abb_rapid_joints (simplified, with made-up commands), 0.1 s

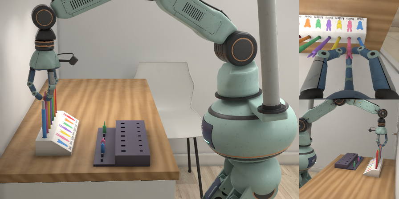R joints -10 43 63 -1 66 -51, 613 110 177, 1 0 -100, 48 88 1, 19, tips 0 -17 146, 14 8 146, -16 9 146. Torso joints 275. Base. Camera 414 1594 558, -9 -96 -26, -100 9 2
MoveAbsJ [-10.0,42.7,62.7,-1.4,66.3,-51.1], v10, fine, tool0;
g_MoveTo 18.7;
Set_thumb [0.0,-17.1,145.9];
Set_index [14.0,8.3,145.9];
Set_middle [-16.4,8.9,146.3];
Set_torso [275.5];
Set_base [0.0,0.0,0.0];

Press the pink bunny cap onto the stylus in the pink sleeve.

MoveAbsJ [-10.1,42.1,62.4,-1.4,67.3,-51.0], v80, fine, tool0;
g_MoveTo 24.3;
Set_thumb [0.0,-19.9,145.9];
Set_index [17.3,10.1,146.0];
Set_middle [-17.5,10.4,146.3];
